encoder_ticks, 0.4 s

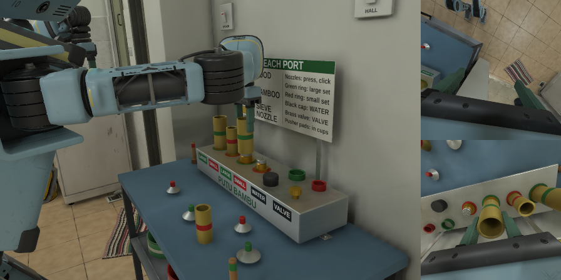R joints 116 34 -87 75 -90 94 -125, 602 -240 198, 0 0 -100, 24 97 -1, 47. L joints 141 66 -84 124 -64 108 -117, 362 300 347, 0 1 -100, 0 100 1, 110. Torso joints 422. Base. Camera -90 -898 463, 61 73 -30, 75 -66 -7
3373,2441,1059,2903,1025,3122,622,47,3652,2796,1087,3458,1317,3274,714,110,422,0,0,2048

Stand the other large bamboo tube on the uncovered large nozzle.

3354,2442,1054,2906,1014,3102,623,37,3652,2796,1087,3458,1317,3274,714,110,422,0,0,2048
